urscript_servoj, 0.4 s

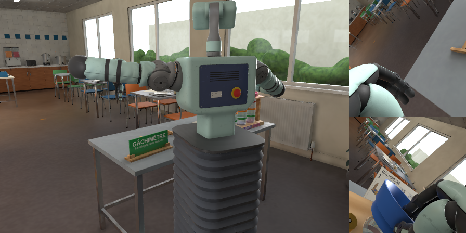R joints 27 64 -20 105 38 -68 75, 568 -404 333, 43 -12 -89, 86 -23 45, 0, tips 13 32 103, 18 44 105, 6 45 105. L joints 29 97 -24 130 88 -72 73, 410 338 371, 0 0 -100, -100 1 0, 31, tips 13 -17 104, 17 -61 105, 4 -60 105. Torso joints 341. Base. Camera -969 574 621, 90 -36 -25, -38 -93 -1
servoj([0.4642, 1.1110, -0.3556, 1.8380, 0.6597, -1.1853, 1.3163]) # right
rq_move(255) # right
set_thumb([0.013, 0.032, 0.103]) # right
set_index([0.018, 0.044, 0.105]) # right
set_middle([0.006, 0.045, 0.105]) # right
servoj([0.5087, 1.6852, -0.4207, 2.2634, 1.5394, -1.2597, 1.2761]) # left
rq_move(158) # left
set_thumb([0.013, -0.017, 0.104]) # left
set_index([0.017, -0.061, 0.105]) # left
set_middle([0.004, -0.060, 0.105]) # left
set_torso([0.341])
set_base([0.000, 0.000, 0.0000])

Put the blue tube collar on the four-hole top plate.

servoj([0.4480, 1.0945, -0.3609, 1.7301, 0.5912, -1.0699, 1.2745]) # right
set_thumb([0.019, 0.062, 0.087]) # right
set_index([0.016, 0.025, 0.094]) # right
set_middle([0.004, 0.032, 0.097]) # right
servoj([0.5075, 1.6870, -0.4201, 2.2642, 1.5393, -1.2582, 1.2760]) # left
set_thumb([0.013, -0.018, 0.104]) # left
set_base([0.000, 0.000, 0.0005])
